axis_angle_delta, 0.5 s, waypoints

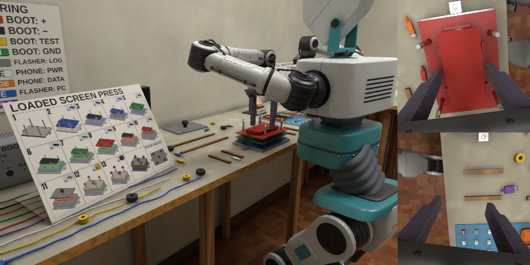R 303 -145 132, 0 0 -100, 100 -1 0, 76. L 312 95 80, 0 0 -100, -99 -17 0, 80. Base. Camera -495 961 390, 79 -54 -28, -57 -82 -1

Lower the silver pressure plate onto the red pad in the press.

right position: -0.1 -0.1 0.6; gripper: 5.1
left position: -0.7 3.6 6.3; rotation: -0.87 -0.28 -0.40 0.1
base: 0.0 0.0 0.0
